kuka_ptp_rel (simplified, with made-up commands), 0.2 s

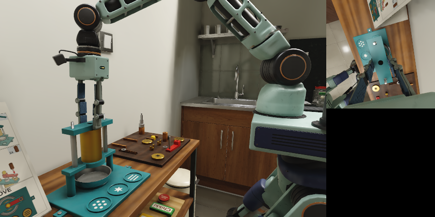R joints -23 41 14 78 -8 60 -54, 523 324 205, 1 5 -100, 100 3 1, 43. Torso joints 350. Base. Camera 78 727 339, 45 -88 -17, -89 -46 1

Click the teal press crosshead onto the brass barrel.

PTP_REL {A1 0.06, A2 -0.52, A3 0.08, A4 -0.02, A5 0.08, A6 0.47, A7 -0.03}
GRIP(33.8)
